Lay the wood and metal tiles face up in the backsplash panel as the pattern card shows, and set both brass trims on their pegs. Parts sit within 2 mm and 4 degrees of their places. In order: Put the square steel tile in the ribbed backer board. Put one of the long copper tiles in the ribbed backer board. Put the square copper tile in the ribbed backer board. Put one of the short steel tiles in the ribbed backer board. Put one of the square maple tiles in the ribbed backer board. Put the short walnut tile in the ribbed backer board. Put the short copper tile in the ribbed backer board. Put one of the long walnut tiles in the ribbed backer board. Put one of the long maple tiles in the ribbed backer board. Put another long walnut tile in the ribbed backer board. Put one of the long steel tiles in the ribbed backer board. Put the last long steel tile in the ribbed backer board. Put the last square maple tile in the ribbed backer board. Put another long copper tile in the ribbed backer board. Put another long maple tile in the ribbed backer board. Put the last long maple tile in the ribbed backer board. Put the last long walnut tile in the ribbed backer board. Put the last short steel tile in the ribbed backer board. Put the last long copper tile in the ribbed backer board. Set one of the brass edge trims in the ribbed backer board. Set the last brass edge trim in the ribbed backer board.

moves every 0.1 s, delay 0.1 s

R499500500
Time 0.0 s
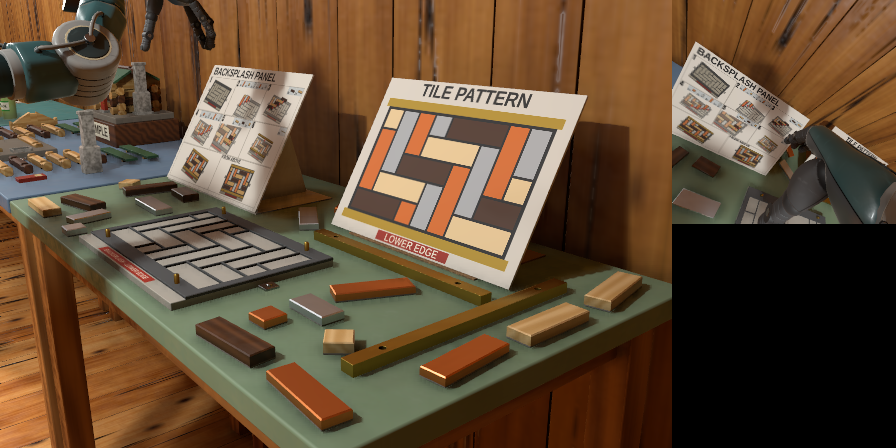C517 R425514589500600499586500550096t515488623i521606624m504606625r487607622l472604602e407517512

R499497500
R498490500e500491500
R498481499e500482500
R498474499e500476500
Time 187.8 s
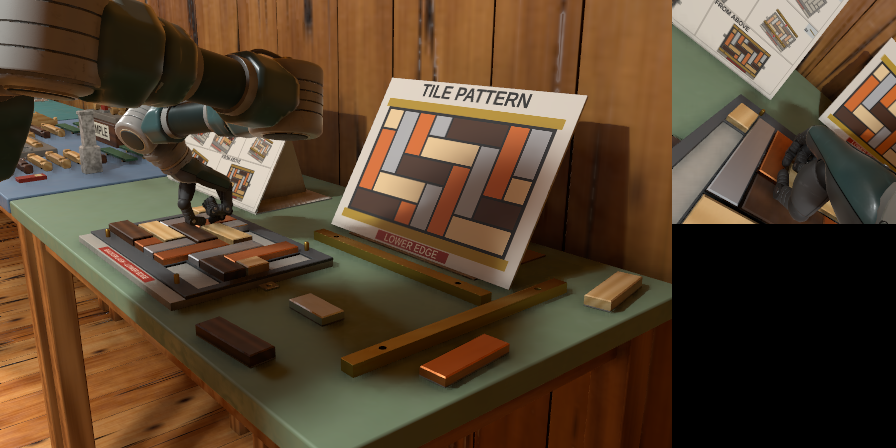C517 R443591543500600500579500561000t518537606i518557607m506543575r490540566l479539560e485528474

R499500499
R498500500i499500501
R497500502
R496500503
R495500503i499501501
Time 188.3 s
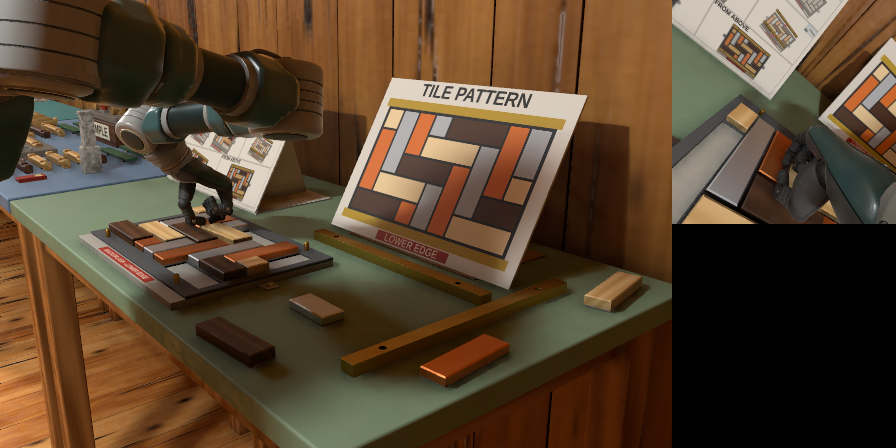C517 R442591544500600500579500561000t518537606i518557608m506543575r490540566l479539560e485528475

R496499502
R498496502
R499492501
R499489500
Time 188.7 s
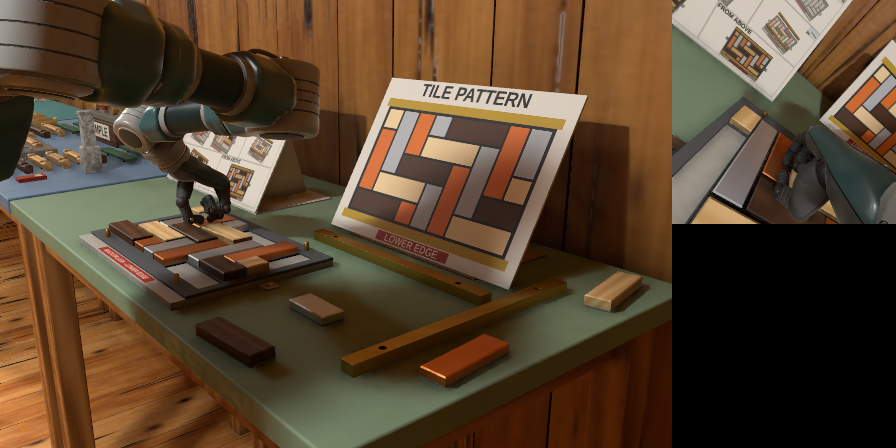C517 R441591545500600500579500561000t518537606i518558609m506543575r490540566l479539560e484528475

R499489499i500500499
R499491499
hold
hold
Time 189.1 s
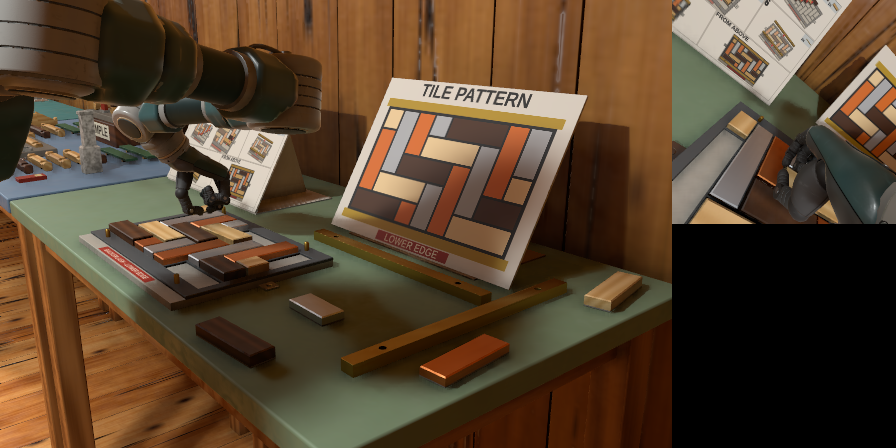C517 R441587544500600500579500561000t518537606i518557608m506543575r490540566l479539560e484526475

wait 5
R500500498t500494500i499506500
R502500495t499489500i498511500
R505499492t499486500i498514500e507497496
R507498489e510496494
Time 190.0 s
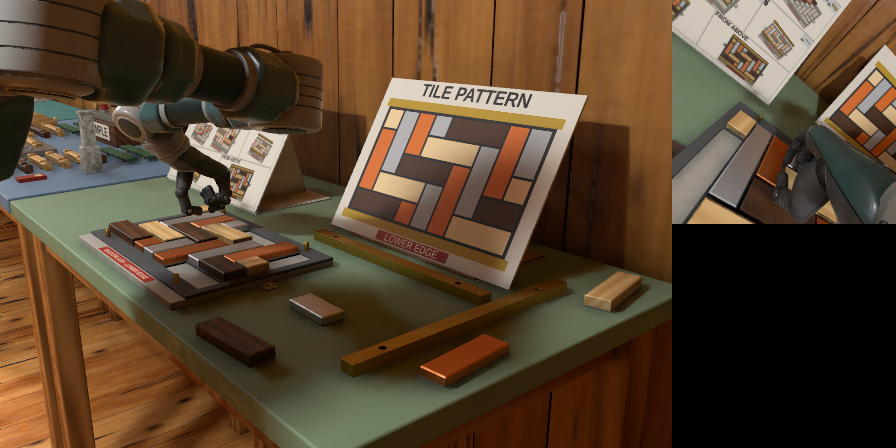C517 R442587543500600500579500561010t517529606i517565608m506543575r490540566l479539560e486526474

R507497488
R508498487t500498500
R508498488
R509498487
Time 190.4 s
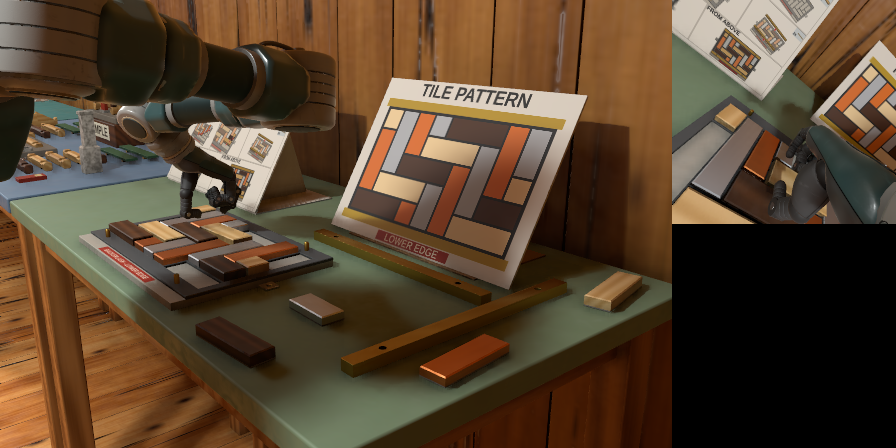C517 R446586539500600500579500561021t517522606i517573608m506543575r490540566l479539560e491525471

R508498487
R508498488
R507498489
R506498490
